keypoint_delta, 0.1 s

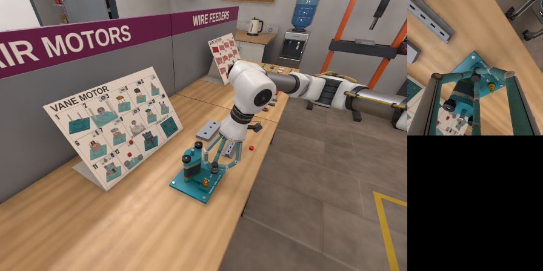R 55 466 450, -26 96 6, -20 1 -98, 20, tips 0 -14 198, 17 -1 198, -12 13 198. Base. Camera 1377, 2 61 79, 100 -4 0

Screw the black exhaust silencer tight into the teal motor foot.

R492499500508504483514503512t501504500i494502500m503494498
